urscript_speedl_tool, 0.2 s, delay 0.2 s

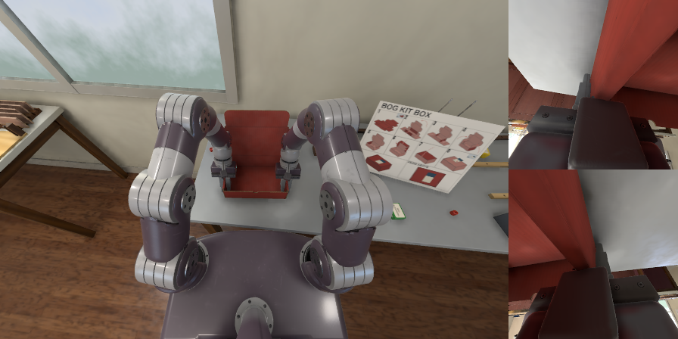R 134 689 351, 0 93 -37, 100 0 -2, 13. L -121 685 352, -1 91 -41, 100 0 -2, 14. Base. Head 0 57. Camera 714, 0 84 55, 100 0 0

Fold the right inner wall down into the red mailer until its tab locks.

speedl(in_tool([0.000, 0.001, 0.000, 0.00, -0.01, 0.00]), a=5) # right
rq_move(236) # right
speedl(in_tool([-0.001, 0.001, 0.000, 0.00, -0.01, 0.00]), a=5) # left
rq_move(226) # left
set_base([0.000, 0.000, 0.00])
set_head([0.00, 0.00])
